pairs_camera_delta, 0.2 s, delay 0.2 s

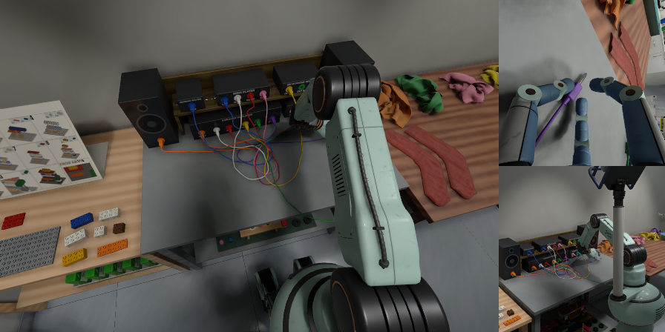R 389 -149 897, 81 13 57, 46 45 -76, 25, tips 0 -20 147, 17 11 147, -18 10 147. Base. Head -15 58. Camera 714, 0 -53 -85

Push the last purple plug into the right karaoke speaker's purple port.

position x=+0 y=+7 z=+11 rotation rx=+0.0 ry=+0.0 rz=-0.1 thumb thumb_x=+0 thumb_y=+0 thumb_z=+0 index index_x=+0 index_y=+0 index_z=+0 middle middle_x=+1 middle_y=+0 middle_z=+0 | base forward=+0 left=+0 turn_left=+0.0 | head pan=+0.1 tilt=-0.1
